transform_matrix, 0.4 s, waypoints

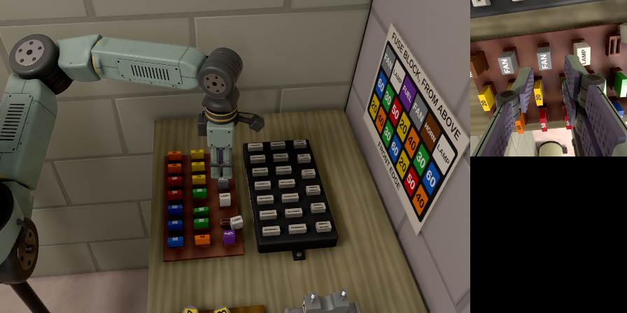R 621 229 105, -1 0 -100, -12 -99 0, 31. Base. Camera 587 -424 823, 7 68 -73, 100 -9 1
matrix: 0.993 -0.116 -0.005 0.621 -0.116 -0.993 -0.002 0.229 -0.005 0.003 -1.000 0.105; gripper: 0.031
base: 0.000 0.000 0.000

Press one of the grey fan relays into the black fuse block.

matrix: 1.000 0.007 0.003 0.622 0.007 -1.000 0.001 0.231 0.003 -0.001 -1.000 0.092
